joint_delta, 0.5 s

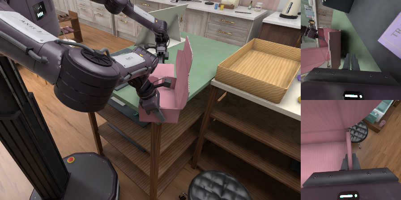R joints 65 26 -97 93 -60 -48 154, 504 -74 28, 45 -6 -89, -12 -99 1, 9. L joints 66 31 -121 22 -45 82 95, 535 308 30, -10 -80 -59, 7 58 -81, 4. Torso joints 850. Base. Camera 417 -625 544, 6 79 -61, 100 -6 1

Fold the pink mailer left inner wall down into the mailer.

R500497501497495499502497 L492544683641362304426503 B500500500
